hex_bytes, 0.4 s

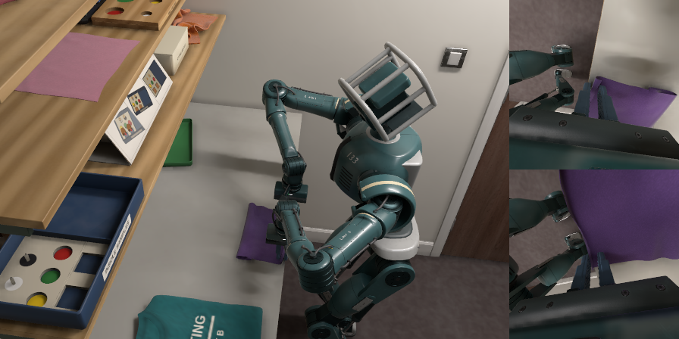R 159 1280 1271, 0 100 -1, -99 0 16, 14. L 127 1282 1074, -1 100 1, -99 -1 16, 14. Base. Camera 2166, 2 65 76, 100 -3 0

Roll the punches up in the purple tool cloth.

7FF7FF71E800800800DFC866812643800800800D3E800800800
